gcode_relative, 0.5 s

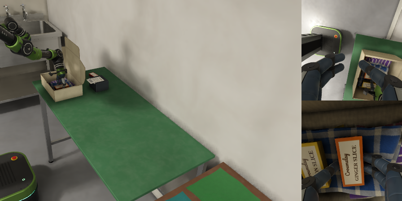R 561 18 35, 0 0 -100, 0 100 0, 40, tips 0 -29 145, 12 28 146, -12 28 146. L 390 211 253, -1 0 -100, 100 9 -1, 27, tips 0 22 145, 12 -22 146, -12 -22 147. Base. Camera -49 -1786 1071, 54 66 -52, 80 -59 9

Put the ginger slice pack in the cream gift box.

T1 G91 G1 X0.3 Y0.8 Z-1.0 A-0.1 B0.1 C0.1 S24.9
T1 M100 (thumb) 0.0 2.2 -1.5
T2 G91 G1 X0.0 Y0.0 Z0.0 A0.0 B0.0 C0.0 S27.2
